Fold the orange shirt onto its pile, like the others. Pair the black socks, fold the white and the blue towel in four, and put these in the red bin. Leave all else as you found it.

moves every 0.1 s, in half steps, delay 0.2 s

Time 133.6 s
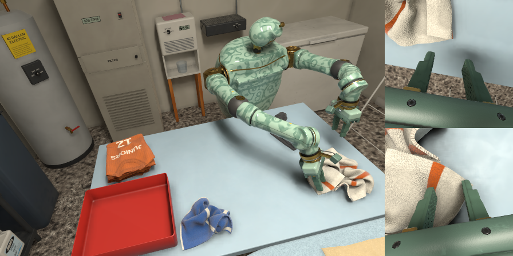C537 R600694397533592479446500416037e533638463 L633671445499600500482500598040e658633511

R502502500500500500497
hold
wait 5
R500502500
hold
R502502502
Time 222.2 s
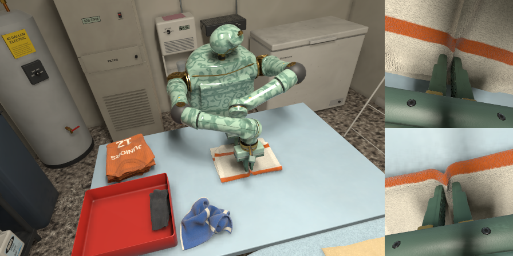C537 R537696427500600500402500482012e472637460 L531695461499600500402499482008e596620489

R500506500502500500495
R500506500502500500495
R500506500500500500495
hold
hold
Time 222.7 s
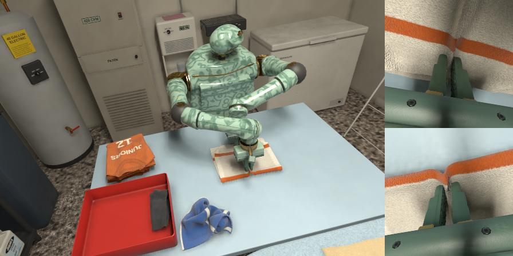C537 R537696427500600500402500482010e472637460 L531695461499600500402499482008e596620489

R500508500
hold
R500506500
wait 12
R500508500
hold
R500506500
hold
hold
hold
hold
R500508500
hold
R500506500
hold
L500508502
hold
L502506502
R500508500
hold
hold
R500506500
hold
hold
hold
hold
R500508500
hold
R500506500
hold
hold
hold
R500500500 L500500502502502498500
R500490500 L500492502
R500482500500502500500 L500482502502502498500
R500474502 L500476502
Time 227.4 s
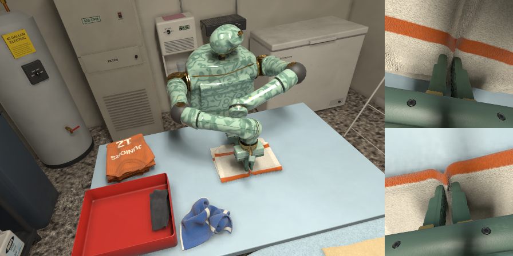C537 R537695427500600500402500482009e472636460 L531694461500600500402500483007e595619489

R500470502500502500500 L500472502500502500500
R500466502 L500468500500502500500
R502464502500502500500 L500466500502502500500
R500462502 L500464502
R500458500500502500500 L500460502500502498500
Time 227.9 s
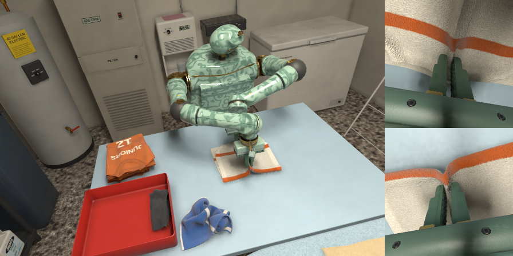C537 R537688427500600500401500484009e472631460 L532687461500600500401500484007e595615490

R500456502500502500500 L500456502500504500500
R498452502500502500500 L500452502
R498450502500504500500 L502450500500502500500
R498450500 L502452502500502498500
R498450500 L502450502
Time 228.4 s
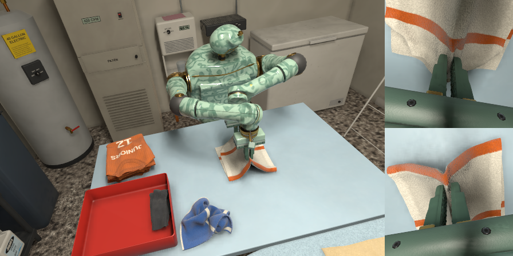C537 R537677427500600500401500486009e472624462 L532676461500600501401500486007e596608493

R498452502500502500500 L502452502500502500500
R498454502 L502454500
R498460500500502500500 L502460502500504500500
R496462500500504500500 L502464502500504498500
R496466500500512496500 L504468500499512494500
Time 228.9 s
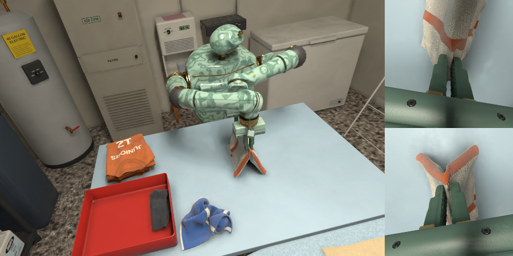C537 R536664427500600500401500488009e474617464 L532664461501600500401501488007e595602496

R494470503497520492500 L504470500499520490500
R488472501497524488500 L506472497499524488500
R486472499497526486500 L508472495497524488500
R484472500497526488500 L509472493497524488500
R482474502497524488500 L511474493497524488500
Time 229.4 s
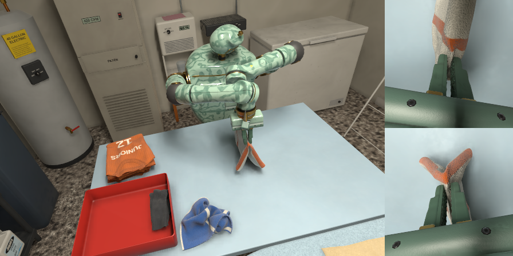C537 R534656427507600498400507502009e468615464 L534656461507600499400507503007e592598497

R480474502499524488500 L513474493497524488500
R478476500499524488500 L513476493497524488500
R478476500497524488500 L515478490497524486500
R476478501497526488500 L515478490497524486500
R478480502499524488500 L513480491497524488500
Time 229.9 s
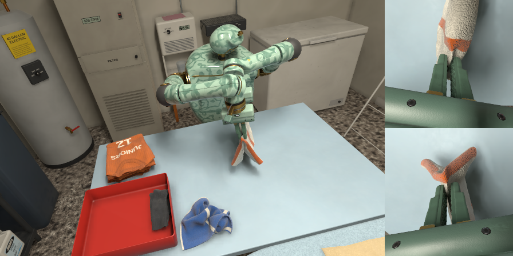C537 R529650427516598493404518524008e457615464 L537649458517598493405518524007e590596499

R480482502499524488500 L513480491499524488500
R482482500497524488500 L513482493499524488500
R482484500497526488500 L512484495497524488500
R484486502497526488500 L510486495497524488500
R488488501497522488500 L508488495497522488500
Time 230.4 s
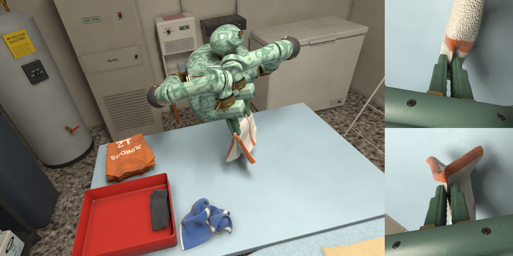C537 R524645427525596486414528543008e448616465 L540644456525596486415528544007e590595499

R494492501499514492500 L504492498497514492500
hold
L500498502500502498500
R500500502
hold
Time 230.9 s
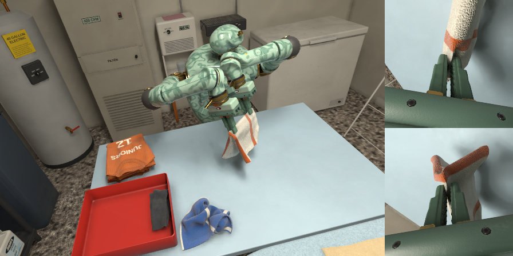C537 R522643427529594481423534554008e445618465 L542643455529594481423535554007e590595499

hold
hold
hold
hold
hold
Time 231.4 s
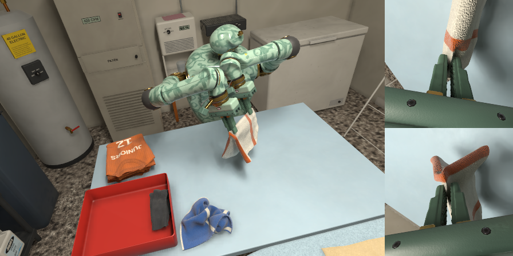C537 R522643427529594481423534554008e445618465 L542643455529594481423535554007e589595499

hold
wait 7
R496498504498512500500 L502498498498510500500
R493496507498522498500 L501496492498522500500
R489494509498528498500 L503494488498528498500
R485494510498528498500e490504501 L501496486498528498500e515524486
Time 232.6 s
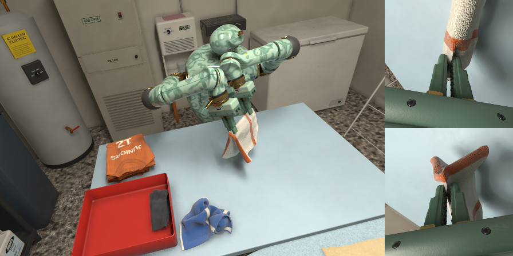C537 R522643427527594479426535557008e444618465 L542643454528593479426535557007e591596499

R485494512498528498500 L502494484498526498500e519526488
R485494512498528498500 L504494481498526498500
R483492514498528498500 L502492482498528498500
R481494514498526500500 L502494482498528498500
R483494514498526500500 L502494480496526498500
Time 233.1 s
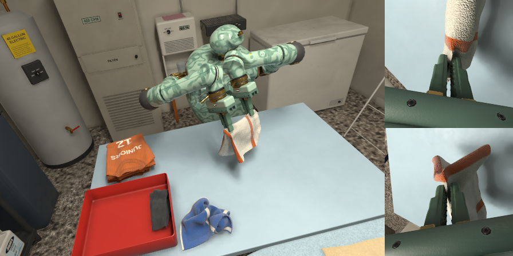C537 R518642429523593470443537573008e441618466 L543641450523593471443537573007e595602496

R483494512498528498500 L504494479496526498500
R483494514498528498500 L502494482498526498500
R483494514498528498500 L502494484498528498500
R485494512498528498500 L502494484496528498500
R487494509498526498500 L503494486496526498500
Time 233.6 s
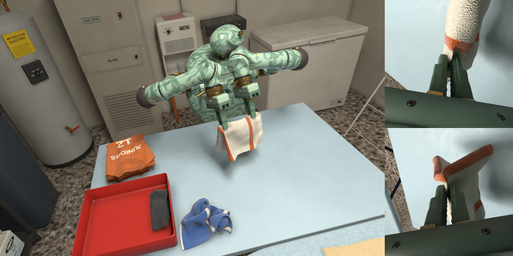C537 R513641433515592463462540584008e439616468 L543640444517592464462540584006e599608493

R489494509498526498500 L501494488498526498500
R491496509498526500500 L501494492498526498500
R496498504498518500500 L502498496498516500500
R500498502 Le504516496
hold
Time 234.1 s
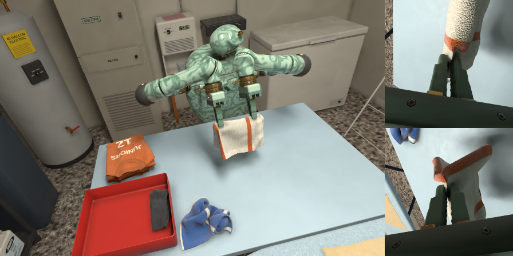C537 R510640435507591459483542589008e439614468 L544639441508591458483542589006e602614492

hold
L500498502
hold
hold
hold
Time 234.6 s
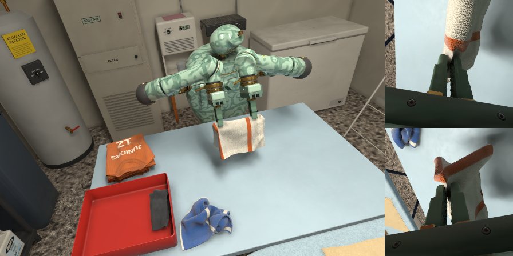C537 R511640435507591458484542589008e439613468 L544639441508591458484542589006e602615491

hold
hold
hold
hold
hold
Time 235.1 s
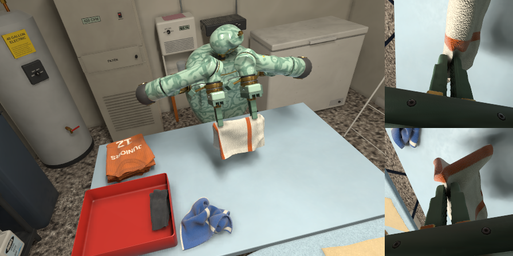C537 R511640435507591458484542589008e439613468 L544639441508591458483542589006e602615491

R504498477512500501500 L504498477512502501500
R506498463522500502500 L506496461524502503500
R501500492526500503500 L501500490528500503500
R492500539526500503500 L494500537524500503500
R489494568526500503500 L489496568524500503500
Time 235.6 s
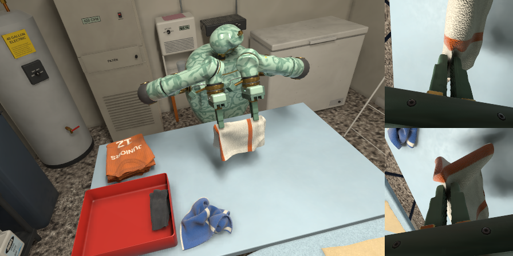C537 R511640430506595468483532593008e443612467 L545639436506595469483532593006e597614490

R490496557524500503500 L492498557525500505500
R502500496523500504500 L502500496524500503500
R510500445521500504500 L510500443521500504500
R507500467519500504500 L505500467516500502500
R495500527512500503500 L497500526512500501500
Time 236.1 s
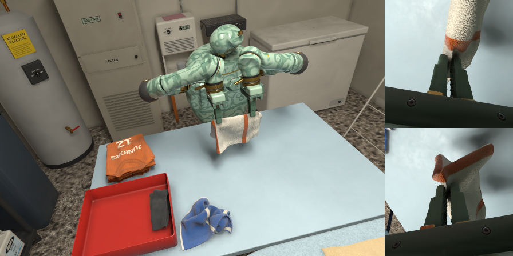C537 R510640437503599489483511598008e447609467 L544639443502599490483510598006e592611491

R489496566508500501500 L491496565508500501500
R488496560506500501500 L490498561508498501500e527496507
R499500510506500501500 L499502510e500506498
R506500463 L506500463e473506493
R506500463 L504498463
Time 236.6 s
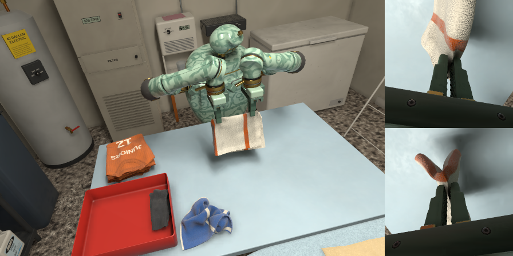C537 R509640443501600499482501598008e445609468 L543639449500600500482501598006e594609492

R503500486 L503498486
R500496500
L500498502
hold
hold
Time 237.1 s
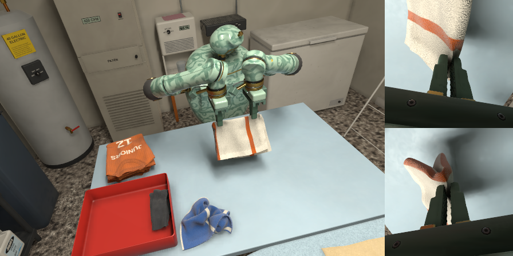C537 R510640437500600500482500598008e448609468 L544639443500600500482500598006e591610491

hold
hold
hold
hold
hold
